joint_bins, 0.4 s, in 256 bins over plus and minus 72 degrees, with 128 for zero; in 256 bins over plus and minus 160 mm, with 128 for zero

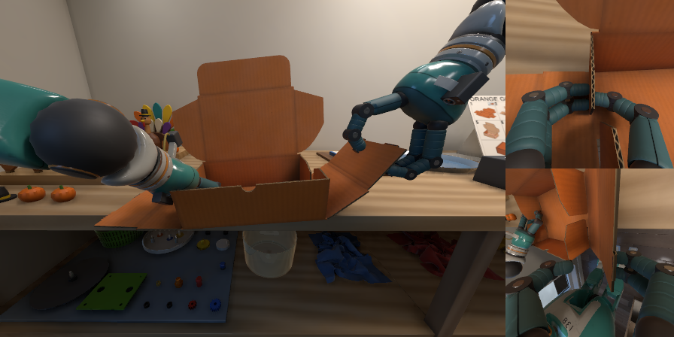R joints 108 80 -105 105 -42 50 -62, 450 -179 1012, 1 57 -82, -4 -82 -57, 43, tips 0 -30 129, 12 30 131, -12 30 131. L joints 76 57 -83 119 -161 65 6, 544 117 915, 78 -15 -61, -13 -99 8, 0, tips 0 9 127, 12 -7 129, -12 -6 129. Torso joints 479. Base. Head 0 17. Camera 200 0 1078, 96 0 -29, 0 -100 0

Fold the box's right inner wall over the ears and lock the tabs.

124 129 130 133 147 104 144 85 128 128 128 128 128 128 128 127 127 128 128 128 128 128 128 128 0 128 128 128 128 128 128 128 128 128 128 128 128 128 128 128
